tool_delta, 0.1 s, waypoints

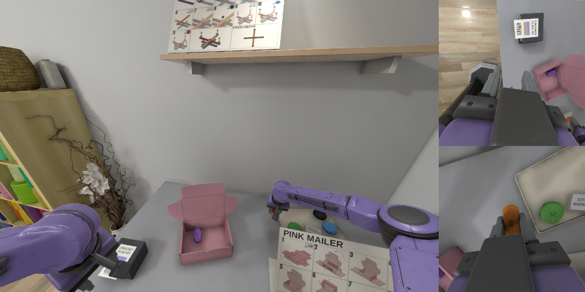R 289 636 552, 9 94 33, 96 0 -28, 34. L -291 426 194, -20 96 21, 43 -11 90, 47. Base. Camera 1539, 0 43 90, 100 0 0

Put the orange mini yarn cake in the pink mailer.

R438427456503500490499 L500499501 B500500500
